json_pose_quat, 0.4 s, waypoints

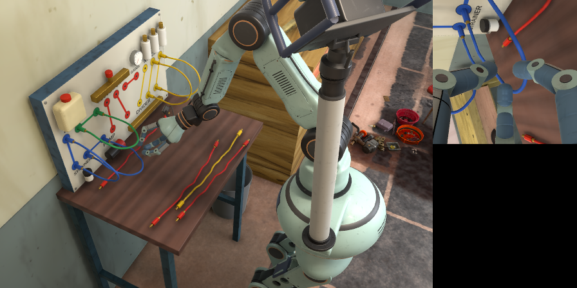R 527 128 963, 63 54 -55, -63 -5 -77, 20, tips 0 -18 146, 16 9 146, -15 9 147. Base. Camera -132 911 1948, 32 -64 -70, -89 -45 1
{"arm": {"position": [0.527, 0.128, 0.963], "rotation": [0.458, -0.716, 0.514, -0.114], "gripper": 0.020, "thumb": [0.000, -0.018, 0.146], "index": [0.016, 0.009, 0.146], "middle": [-0.015, 0.009, 0.147]}, "base": [0.000, 0.000, 0.000]}

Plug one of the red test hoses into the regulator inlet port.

{"arm": {"position": [0.465, 0.170, 0.951], "rotation": [0.416, -0.850, 0.317, -0.068], "index": [0.015, 0.009, 0.146], "middle": [-0.016, 0.009, 0.147]}}
